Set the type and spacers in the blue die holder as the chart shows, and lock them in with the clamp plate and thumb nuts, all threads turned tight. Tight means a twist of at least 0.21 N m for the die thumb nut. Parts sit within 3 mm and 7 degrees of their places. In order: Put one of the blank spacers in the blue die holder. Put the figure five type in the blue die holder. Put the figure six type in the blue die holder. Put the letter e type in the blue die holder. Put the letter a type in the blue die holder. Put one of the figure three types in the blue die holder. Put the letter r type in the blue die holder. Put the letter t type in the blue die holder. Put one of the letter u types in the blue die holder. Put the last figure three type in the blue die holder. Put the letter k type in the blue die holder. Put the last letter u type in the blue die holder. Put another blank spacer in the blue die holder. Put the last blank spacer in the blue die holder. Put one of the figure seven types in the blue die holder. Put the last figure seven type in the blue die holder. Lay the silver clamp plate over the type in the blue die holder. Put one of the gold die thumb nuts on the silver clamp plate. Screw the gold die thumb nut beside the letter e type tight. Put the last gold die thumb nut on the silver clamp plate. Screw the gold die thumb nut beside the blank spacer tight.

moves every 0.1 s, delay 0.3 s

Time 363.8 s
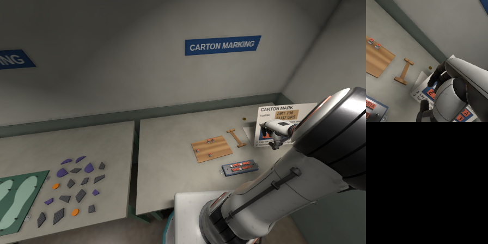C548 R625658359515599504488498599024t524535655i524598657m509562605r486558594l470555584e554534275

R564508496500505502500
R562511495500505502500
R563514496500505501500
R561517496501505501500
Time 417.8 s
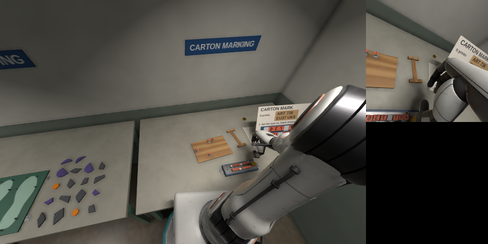C547 R606674357498600500523500597023t524535655i524597656m509562605r486557594l470555585e553534276

R487484534501507501500
R487487535500506501500
R488492536500506501500
R489496536501506501500
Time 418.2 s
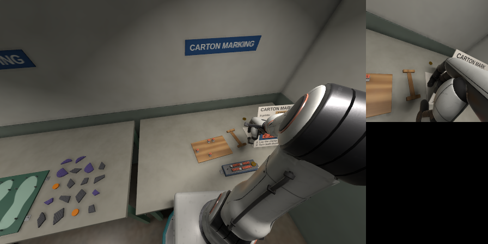C548 R600663374496600500535501594023t524535655i524597656m509562605r486557594l470555585e548533277

R488498537501506501500
R488501538501506501500
R489504539501506501500
R489507542501506500500
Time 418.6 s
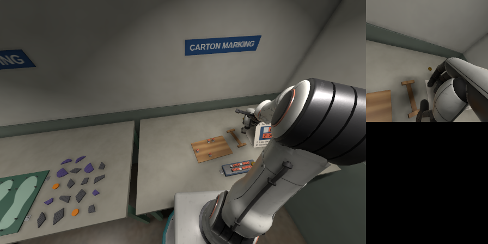C548 R595661388495600500542502591023t524535655i524597656m509562605r486557594l470555585e549535282

R489511544501507500500
R490514546501508500500
R491518549501508500500
R492522552502508500500
